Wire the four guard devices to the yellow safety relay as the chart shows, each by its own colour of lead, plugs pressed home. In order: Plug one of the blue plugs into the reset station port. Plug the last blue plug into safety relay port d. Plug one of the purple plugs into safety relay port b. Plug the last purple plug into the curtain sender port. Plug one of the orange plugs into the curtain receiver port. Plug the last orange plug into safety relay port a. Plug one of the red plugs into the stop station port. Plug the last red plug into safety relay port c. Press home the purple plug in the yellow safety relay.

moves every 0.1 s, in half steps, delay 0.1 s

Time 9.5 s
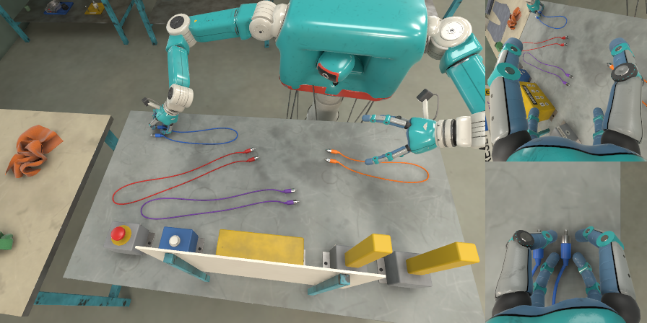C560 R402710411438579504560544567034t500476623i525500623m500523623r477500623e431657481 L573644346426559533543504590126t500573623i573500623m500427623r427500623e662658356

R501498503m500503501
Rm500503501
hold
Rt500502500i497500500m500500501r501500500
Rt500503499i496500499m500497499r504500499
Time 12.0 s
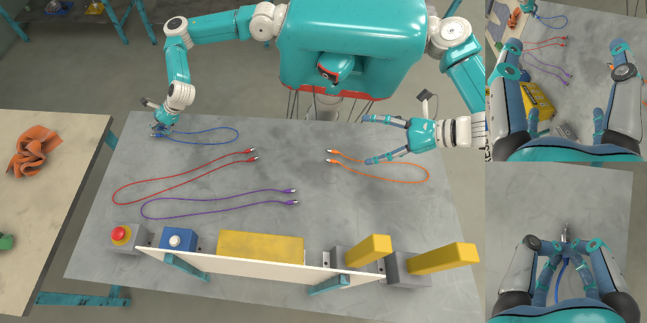C560 R407698400439579497551543574008t500493616i502500613m500514620r485500620e429655474 L573644346426559533543504590126t500573623i573500623m500427623r427500623e662658356

R542474416498454499500
R539480416497452501500
R538486418499450502500
R537490420499450502500
R537492420498450499500
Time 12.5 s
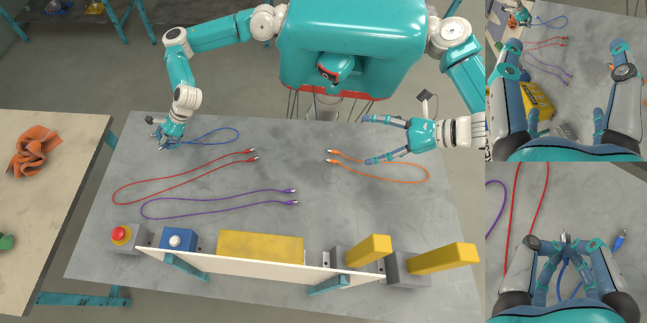C560 R418694376446579470515544589008t500493616i502500613m500514620r485500620e429658463 L573644346426559533543504590126t500573623i573500623m500427623r427500623e662658356

R537494420498450499500
R537498420500450500500
R535500419499450502500
R535502416497450501500
R535504416498450499500
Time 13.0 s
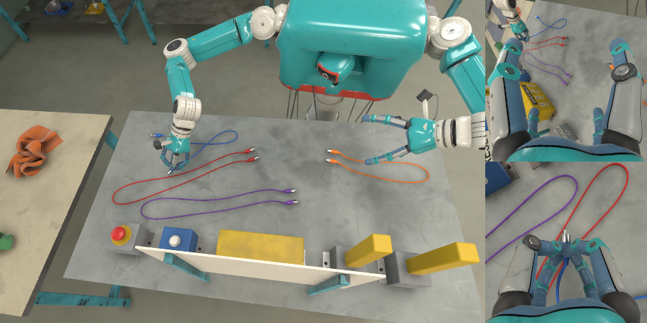C560 R428694353465578449473544586008t500493616i502500613m500514620r485500620e431661452 L573644346426559533543504590126t500573623i573500623m500427623r427500623e662658356

R536506414498452499500
R536508410497454501500
R534516404499456502500
R532520405500462500500
R522522422500478500500
